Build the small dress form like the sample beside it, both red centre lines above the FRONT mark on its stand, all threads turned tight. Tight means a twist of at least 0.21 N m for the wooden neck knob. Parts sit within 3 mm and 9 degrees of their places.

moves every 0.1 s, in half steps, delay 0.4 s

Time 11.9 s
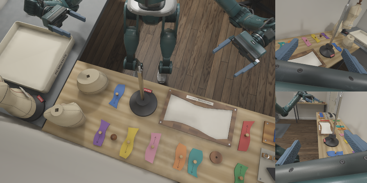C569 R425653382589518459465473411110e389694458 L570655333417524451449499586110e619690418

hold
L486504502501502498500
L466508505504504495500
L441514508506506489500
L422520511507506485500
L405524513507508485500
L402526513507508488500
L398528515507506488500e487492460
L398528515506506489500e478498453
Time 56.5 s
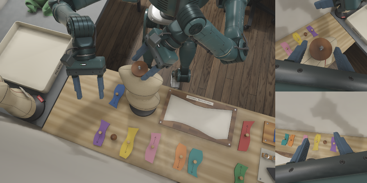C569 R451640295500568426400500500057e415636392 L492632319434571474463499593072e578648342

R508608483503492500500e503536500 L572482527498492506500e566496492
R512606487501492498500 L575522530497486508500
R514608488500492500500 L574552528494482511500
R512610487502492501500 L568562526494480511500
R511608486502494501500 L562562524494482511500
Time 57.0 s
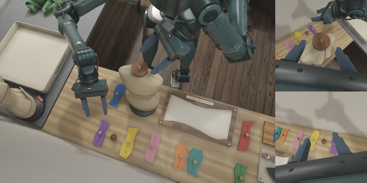C569 R450665288506569428400500492056e415648393 L499625321434571474463499593076e584644341

R509606484502494501500 L557556524496484509500
R507602485501494498500 L544544518495488506500
R503592482501496498500 L529528512498492503500
R501572486 L514514505499496502500
R502546491500498500500
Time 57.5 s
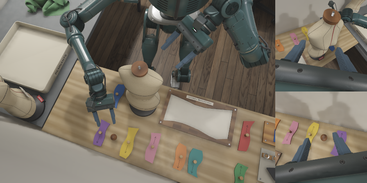C569 R453697284511570429401500484056e417658392 L520635330433562460449500586076e604658342

R501520496e505500494
R500506500
R500498500
hold
R500502497
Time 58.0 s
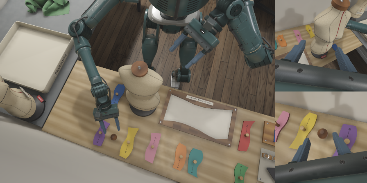C569 R454719280514571431402501480056e423667388 L527642333433559454443500582076e612665346

R500514487502500501500
R501526476503500502500
R503532470
R505532471
R505528474499500502500
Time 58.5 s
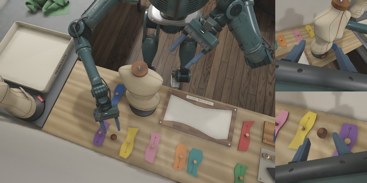C569 R454720280515571431402501480056e423667388 L526642333434559454443500582076e612665346

R504522478
R502514487
hold
L500500500
R500500500500500500460
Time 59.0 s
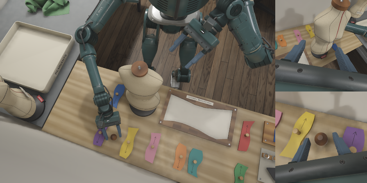C569 R455727274514572432402500480056e430670381 L526642333434559454443500582076e612665346

R500500500
hold
hold
hold
hold
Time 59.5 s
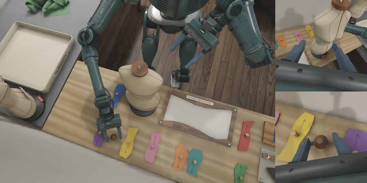C569 R456730271514572432402500480052e433671380 L526642333434559454443500582076e612665346

hold
hold
R500478500
R500452500
R502424507500494500500
R509404514500486500500
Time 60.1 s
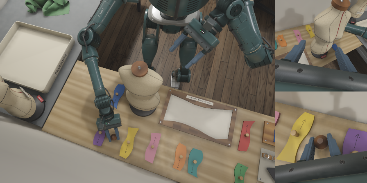C569 R456730271514572432402500480030e433671380 L526642333434559454443500582076e612665346

R512396524500478500500
R517396531500470500500
R519398535501466498500
R521396539501466498500
R520398540500468500500
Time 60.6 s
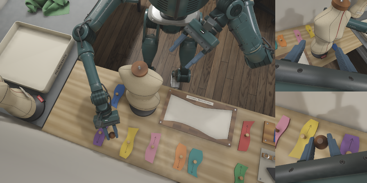C569 R456715273517571432403499475030e427665382 L526642333434559454443500582076e612665346

R517396541500470500500
R516398542500470500500
R516400545500472500500
R515400544500474500500
R513396545500474500500
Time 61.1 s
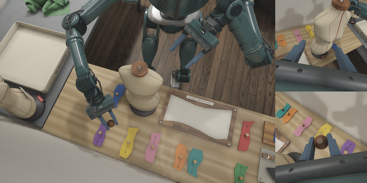C569 R461689281534571439413500451030e420655387 L526642333434559454443500582076e612665346

R513398545501476498500
R515400547501476498500e502458497
R521402549500476500500e505454494
R527404551500474500500
R537410553500472500500
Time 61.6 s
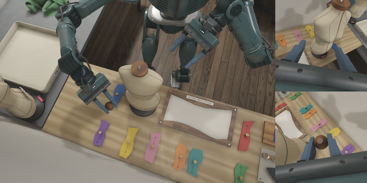C569 R465662293549571449428499430030e417645389 L526642333434559454443500582076e612665346

R546418555500472500500
R559434558500472500500
R564454554501474498500
R557474541501480498500
R541490526500488500500
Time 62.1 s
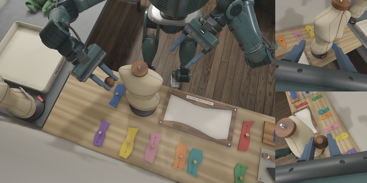C569 R472632308561571464449500414030e419634387 L526642333434559454443500582076e612665346

R522498511500494500500
hold
hold
hold
R500500500
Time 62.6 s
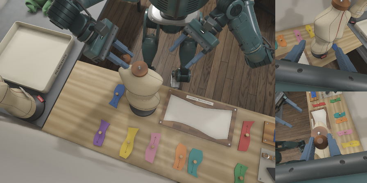C569 R485621319567571476467500406030e422630384 L527642333434559454443500582076e612665346

hold
R510502497
R526504492
R538506489
R540506490
R528508493
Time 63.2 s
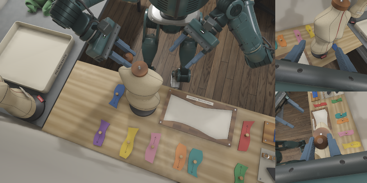C569 R487621320567571477468500405030e423630384 L526642333434559454443500582076e612665346

R511512496
R501514498
R499514502
R499510502
hold
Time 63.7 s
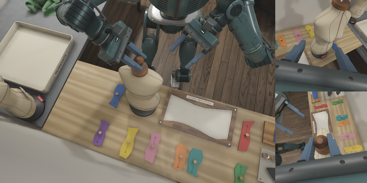C569 R495623318567571477468500405030e426630380 L527642333434559454443500582076e612665346

R500502500
hold
hold
R500498500500500500520
hold
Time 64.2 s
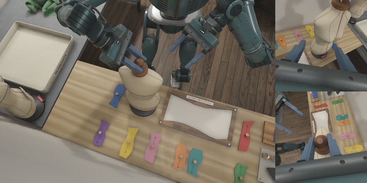C569 R495626318567571477468500405030e425631381 L526642333434559454443500582076e612665346

hold
R500498500502500501500
R500500500504500508500
R500502500505500514500
R499504502507500523500
R496506502510500530500
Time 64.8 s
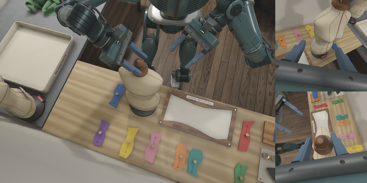C569 R495625318567571477468500405050e425631381 L526642333434559454443500582076e612665346

R496506502512500534500
R496506499512500537500
R496504499512500537500
R496504502511500536500e542450491
R495504504511500536500e540442500
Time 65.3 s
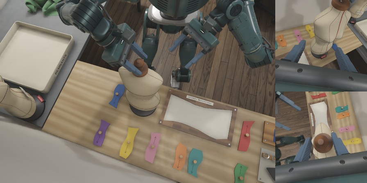C569 R495626318555582482469500405050e430625378 L526642333434559454443500582076e612665346

R493502502511500536500e545438504
R494502501512502534500e549444502
R494500501510502530500
R497500500507500523500e536472499
R497500500505500514500
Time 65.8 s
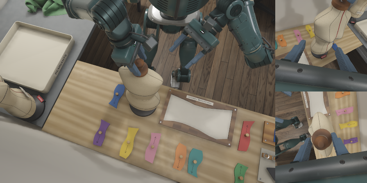C569 R494628319524597492469500405050e441613374 L526642333434559454443500582076e612665346

R497500500502500507500
hold
hold
hold
R502500501501500498493e501494506
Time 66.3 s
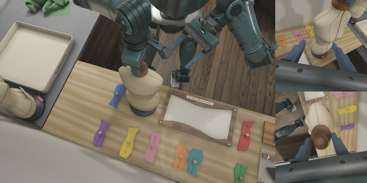C569 R493628319500600500468500405050e452603374 L527642333434559454443500582076e612665346

R502502501502496497500e498490509
R502502501500472497500e500482513
R499500502498444499500e502476517
R499498502500416500500e504484511
R500498500500398500500e502496501
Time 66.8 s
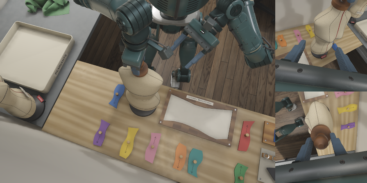C569 R493628319500600501469501405043e452602375 L526642333434559454443500582076e612665346

R501502498500390500500e500498500
R500502500500386500500
R500500500500386500500e500500500
R498500499498392499500e500498503
R500498500498408499500
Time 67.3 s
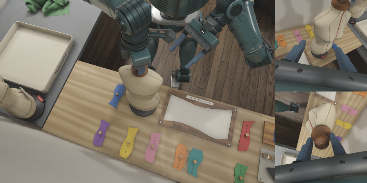C569 R493628319501600501526501403043e452598377 L526642333434559454443500582076e612665346

R500500500500434500473
R500500500500492500500
R500502500502552501500
R497500500502590501500e506484509
R497500500502606501500
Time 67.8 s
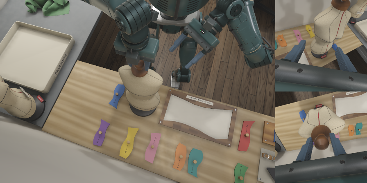C569 R493628319501600501597499474042e452599377 L526642333434559454443500582076e612665346

R497500500502612501500
R497500500502614501500
R497500500502612501500e508480513
R497500500502614501500
R496500502502614501500
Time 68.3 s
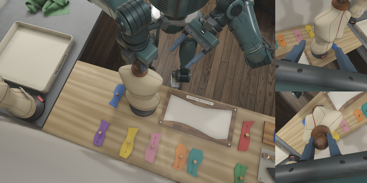C569 R493628319501600501564500423030e453597378 L527642333434559454443500582076e612665346

R496500502503614502500
R496500502504612501500e514482511
R496500502503612500500
R496500502503612500500
R496500502503614500500
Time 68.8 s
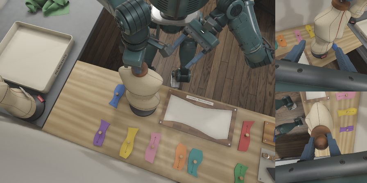C569 R493628319501600500466501406030e454593381 L527642333434559454443500582076e612665346

R496500502503614500500e516482512
R496500502503614500500
R496500502502614501500
R496500502500612500500e507492508
R496500502500612500500e500498503
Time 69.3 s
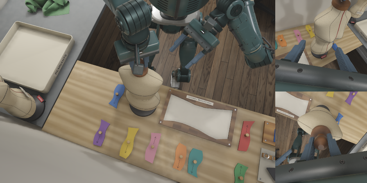C569 R493628319501600501404501471030e458588384 L527642333434559454443500582076e612665346

R498500503502614501500e500500500
R498500503502614501500e498502499
R498500503503612500500
R496500502503612500500e500500500
R497500500502610501500e497502498
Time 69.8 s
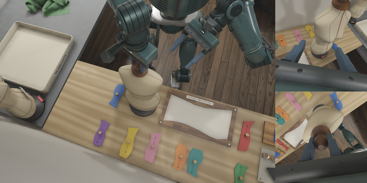C569 R493628319501600501435500576030e460585386 L527642333434559454443500582076e612665346

R497500500502600501500
R497500500503584500500
R497500500503550500500e503500500
R497500500503518500500
hold
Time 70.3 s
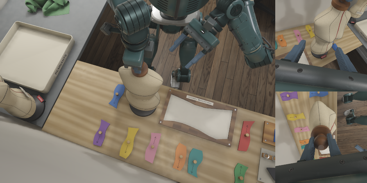C569 R493628319501600500531499595030e460585386 L526642333434559454443500582076e612665346

hold
R497500500501476498513
R497500500500446500500
R499500502500418500500
R502502501500400500500
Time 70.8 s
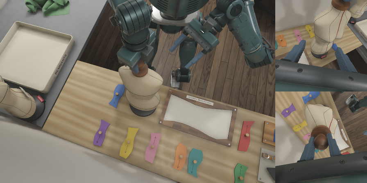C569 R493628319501600501558499581030e461585386 L527642333434559454443500582076e612665346

R502500501500392500500
R500500500500390500500
R500500500500388500500
R501500498500390500500e493514490
R500500500500390500500
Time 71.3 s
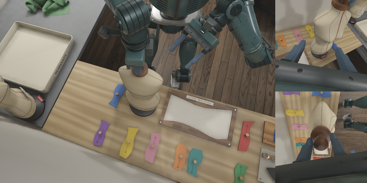C569 R493628319501600501507499600043e458587385 L526642333434559454443500582076e612665346

R500500500498390499500
R500502500498390499500
R500500500500390500500
R502500501500390500500
R500500500498388499500e496510495
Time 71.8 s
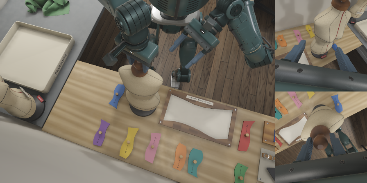C569 R493628319501600501413500549043e455592381 L527642333434559454443500582076e612665346

R500500500498388499500
R500498500500390500500
R500500500500392500500
R501502498498390499500e498504496
R500500500498390499500
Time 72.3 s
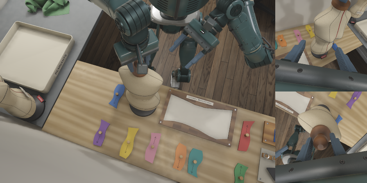C569 R492628319501600501413501450043e453596379 L526642333434559454443500582076e612665346

R502500501500388500500e500498500
R500502500500390500500e502494504
R500500500498390499500
R500500500498390499500e500502500
R500500500500394500500e502496501
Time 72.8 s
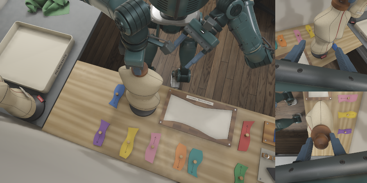C569 R493628319501600501497501400043e452599377 L526642333434559454443500582076e612665346

R500498500500410500500
R500500500500438500473
R500502500500496500500
R500500500500554500500
R497500500502590501500
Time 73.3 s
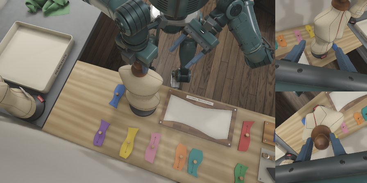C569 R493628319501600501582500443043e452598377 L526642333434559454443500582076e612665346

R497500500502606501500e506482512
R497500500502614501500
R497500500502614501500
R497500500502614501500
R496500502503614502500e513480512
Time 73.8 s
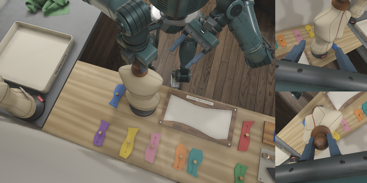C569 R493628319502600501563500422030e452598377 L527642333434559454443500582076e612665346

R496500502503614502500
R496500502503612500500
R496500502503614500500
R496500502503614500500
R496500502503614500500e516480512
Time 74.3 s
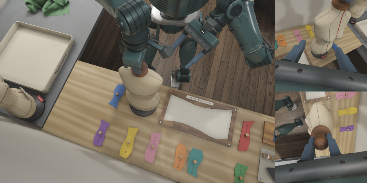C569 R493628319501600500474501403030e454593380 L527642333434559454443500582076e612665346

R496500502503614500500
R496500502503614500500
R498500503502614501500
R498500503500614500500
R498500503500614500500e507490508
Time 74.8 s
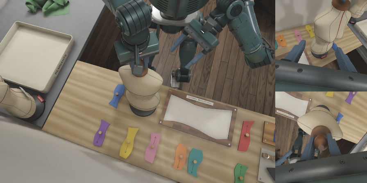C569 R493628319501600501401501484029e457589383 L527642333434559454443500582076e612665346

R498500503502614501500e502500501
R498500503502612501500
R498500503503614500500e500500500
R499500502503614500500e495502496
R499500502503614500500
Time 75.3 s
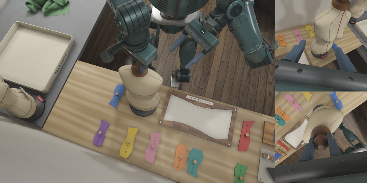C569 R493629319501600501436500577029e460585386 L527642333434559454443500582076e612665346

R497500500503610500500
R497500500503600500500
R497500500503582500500
R497498500503550500500
R497498500503518500500
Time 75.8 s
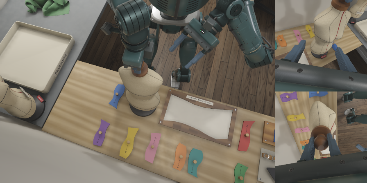C569 R493629319501600500535499594030e460585386 L526642333434559454443500582076e612665346

hold
hold
R497498500501468498513
R497500500501434498500
R497500500500410500500
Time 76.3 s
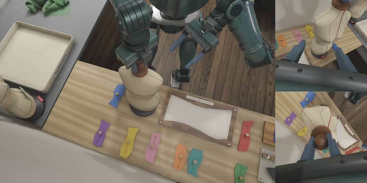C569 R493629319501600501575499566029e464583388 L527642333434559454443500582076e612665346

R500500500500396500500
R503500500498388499500
R501500498498388499500
R500500500500388500500
R502500501500388500500
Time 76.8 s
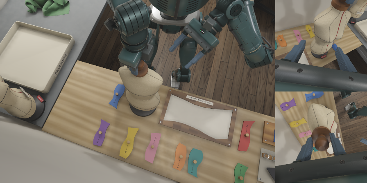C569 R492628319500600501533499594042e461585386 L526642333434559454443500582076e612665346

R502502501500388500500
R500500500498388499500
R500500500498388499500e492514491
R500500500500388500500
R502500501500388500500
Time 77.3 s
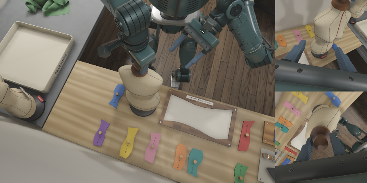C569 R493628319501600501444499583042e456590383 L526642333434559454443500582076e612665346

R500500500498388499500
R500500500498388499500
R500500500500390500500e496512492
R501500498500388500500
R501500498500388500500
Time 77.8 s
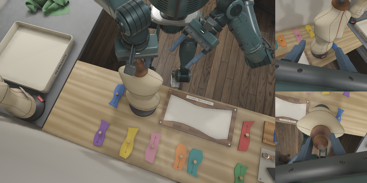C569 R493628319501600501400501493042e454594380 L527642333434559454443500582076e612665346

R500502500498388499500e496510495
R499500502498388499500e498498503
R502500501500390500500
R502500501500388500500e501500498
R500502500500388500500e500498503
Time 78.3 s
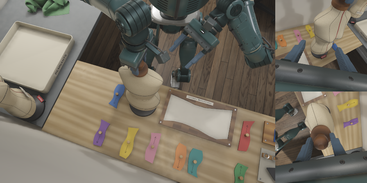C569 R493628319501600501466502406042e452599377 L526642333434559454443500582076e612665346

R498498499498390499500
R500500500498402499500e500496503
R500500500500426500473
R500498500500486500500
R500500500500550500500
